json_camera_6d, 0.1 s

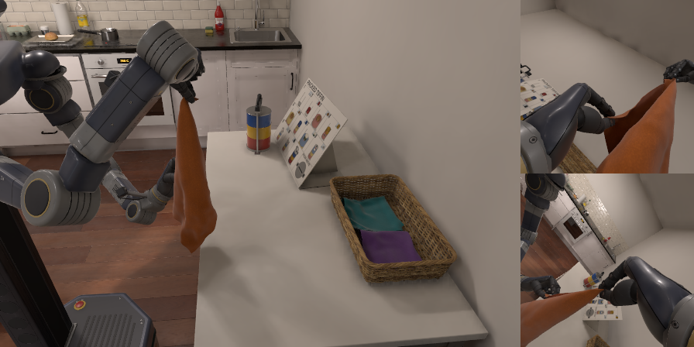R -153 -170 765, 16 46 87, -31 -82 49, 0, tips 14 38 126, 24 47 125, 8 49 126, -10 43 56, -22 42 51. L -180 -16 967, 80 -11 -59, -14 93 -35, 0, tips 14 -36 126, 22 -50 125, 8 -49 126, -10 -43 56, -22 -42 51. Base. Camera 1604, 0 -83 -55
{"right": {"position": [-0.153, -0.170, 0.765], "rotation": [-0.939, 0.344, -0.014, -0.307, -0.816, 0.491], "gripper": 0.000, "thumb": [0.014, 0.038, 0.126], "index": [0.024, 0.047, 0.125], "middle": [0.008, 0.049, 0.126], "ring": [-0.010, 0.043, 0.056], "little": [-0.022, 0.042, 0.051]}, "left": {"position": [-0.180, -0.016, 0.967], "rotation": [-0.586, -0.364, -0.724, -0.138, 0.925, -0.354], "gripper": 0.000, "thumb": [0.014, -0.036, 0.126], "index": [0.022, -0.050, 0.125], "middle": [0.008, -0.049, 0.126], "ring": [-0.010, -0.043, 0.056], "little": [-0.022, -0.042, 0.051]}, "base": [0.000, 0.000, 0.000]}

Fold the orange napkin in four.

{"right": {"position": [-0.154, -0.169, 0.766], "rotation": [-0.955, 0.295, 0.034, -0.245, -0.846, 0.474], "gripper": 0.000, "thumb": [0.018, 0.064, 0.115], "index": [0.021, 0.040, 0.122], "middle": [0.005, 0.037, 0.120], "ring": [-0.010, 0.043, 0.056], "little": [-0.021, 0.041, 0.051]}, "left": {"position": [-0.179, -0.035, 0.981], "rotation": [-0.540, -0.290, -0.790, -0.139, 0.957, -0.256], "gripper": 0.000, "thumb": [0.018, -0.062, 0.116], "index": [0.020, -0.038, 0.120], "middle": [0.005, -0.038, 0.120], "ring": [-0.010, -0.043, 0.056], "little": [-0.021, -0.042, 0.051]}, "base": [0.000, 0.000, 0.000]}
